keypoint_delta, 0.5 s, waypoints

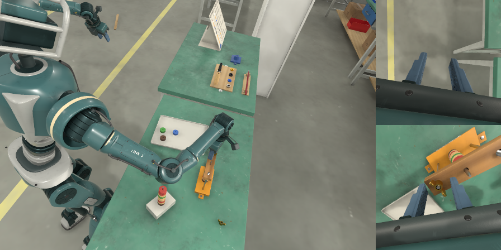R 237 886 683, 0 100 0, -52 0 -86, 42. L -376 737 1323, 20 87 44, 91 0 -42, 41. Base. Camera 1045, 10 72 69, 99 -14 0

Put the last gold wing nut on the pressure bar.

R515475483498499495503499506 L500500500500500500500500500 B500500500
